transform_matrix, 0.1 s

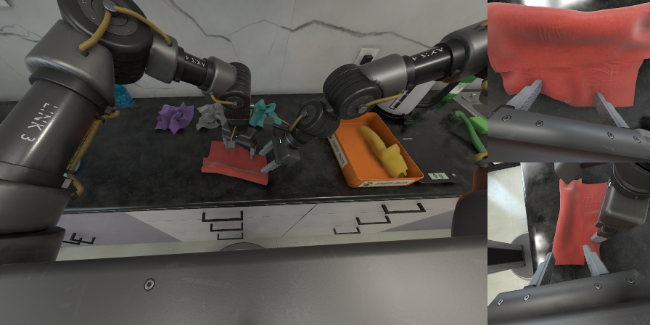R 418 -87 83, 6 50 -86, 100 1 8, 55. L 519 -9 14, 0 -1 -100, 49 87 -1, 99. Base. Head -3 56. Camera 120 -4 521, 56 -3 -83, -5 -100 0
right matrix: -0.044 0.997 0.064 0.418 0.867 0.006 0.498 -0.087 0.496 0.077 -0.865 0.083; gripper: 0.055
left matrix: -0.874 0.486 0.002 0.519 0.486 0.874 -0.009 -0.009 -0.006 -0.007 -1.000 0.014; gripper: 0.099
base: 0.000 0.000 0.000
head: -0.054 0.979

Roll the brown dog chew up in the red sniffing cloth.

right matrix: -0.043 0.997 0.063 0.418 0.867 0.006 0.498 -0.088 0.496 0.076 -0.865 0.082
left matrix: -0.874 0.487 -0.001 0.519 0.487 0.874 -0.010 -0.009 -0.004 -0.009 -1.000 0.011
